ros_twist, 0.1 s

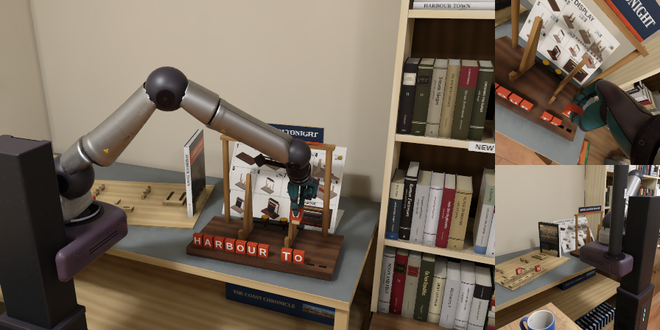R 396 -491 201, 0 1 -100, 100 6 0, 11, tips 15 33 124, 24 59 125, 7 59 125, -10 43 56, -22 41 51. Base. Camera -788 -826 802, 86 35 -36, 38 -93 -1

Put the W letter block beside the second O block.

twist: {linear: {x: -0.005, y: -0.101, z: -0.212}, angular: {x: 0.00, y: 0.01, z: -0.04}}
gripper: {position: 0.000}
thumb: {thumb_x: -0.012, thumb_y: -0.004, thumb_z: 0.012}
index: {index_x: 0.000, index_y: 0.000, index_z: 0.000}
middle: {middle_x: 0.000, middle_y: 0.000, middle_z: 0.000}
ring: {ring_x: 0.000, ring_y: 0.000, ring_z: 0.000}
little: {little_x: -0.007, little_y: 0.018, little_z: -0.007}
cmd_vel: {linear: {x: 0.000, y: 0.000}, angular: {z: 0.00}}
